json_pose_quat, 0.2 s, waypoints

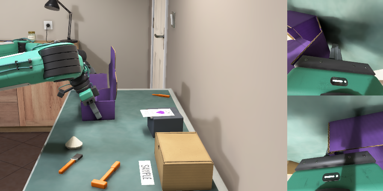R 580 -80 35, 43 -6 -90, 12 99 -1, 9. L 619 206 49, 32 -61 -73, 37 79 -50, 0. Base. Camera 359 -1394 518, 29 91 -29, 96 -29 2
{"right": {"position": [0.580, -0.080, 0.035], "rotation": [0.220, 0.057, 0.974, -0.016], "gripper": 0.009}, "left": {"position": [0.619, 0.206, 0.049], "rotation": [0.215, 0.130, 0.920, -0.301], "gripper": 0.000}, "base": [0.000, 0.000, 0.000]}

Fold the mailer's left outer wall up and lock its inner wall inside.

{"right": {"position": [0.583, -0.082, 0.025], "rotation": [0.237, 0.058, 0.970, -0.017], "gripper": 0.006}, "left": {"position": [0.620, 0.191, 0.078], "rotation": [0.213, 0.131, 0.915, -0.318], "gripper": 0.020}}
